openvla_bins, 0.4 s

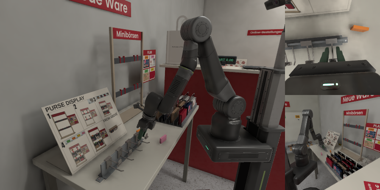R -6 222 891, -29 86 42, 49 -25 84, 24. Base. Camera 524, 1 -96 -29

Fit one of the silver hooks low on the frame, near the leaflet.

128 129 128 128 128 129 0 128 128 128
